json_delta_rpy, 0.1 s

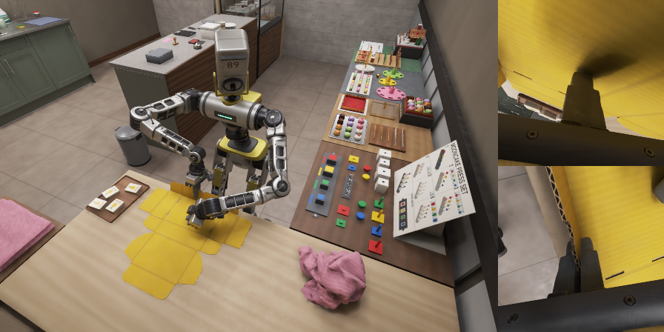R 386 -11 884, 28 1 -96, 96 6 28, 3. L 499 26 868, 1 -66 -75, 96 23 -19, 0. Base. Camera 943 540 1780, -65 -32 -69, -45 89 0

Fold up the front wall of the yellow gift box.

{"right": {"grip": 0.00}, "left": {"position": {"x": 2.6, "y": 7.7, "z": 13.9}, "rotation": {"roll": -0.5, "pitch": 0.8, "yaw": 0.5}}}
